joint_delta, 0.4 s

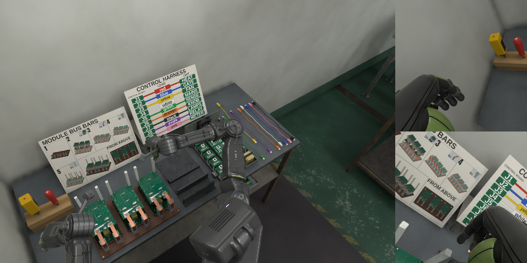R joints 127 76 -109 123 65 -94 82, 434 -391 252, 6 -3 -100, 76 -64 6, 14, tips 15 26 125, 15 68 126, 6 43 74, -10 40 66, -21 39 59. L joints 119 23 -86 85 80 -94 67, 539 79 381, 0 0 -100, -99 -14 0, 65, tips 15 -6 124, 21 -87 125, 4 -87 125, -13 -87 122, -28 -90 109. Torso joints 400. Base. Camera 92 278 1339, 13 -62 -78, -96 -27 5

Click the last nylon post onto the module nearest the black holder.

R581477526579596399562556t500461499i500538498m500500500r500500500l500500500 L501499500499501499499501t500500500m500500500r500500500l501500500 T499 B500500500
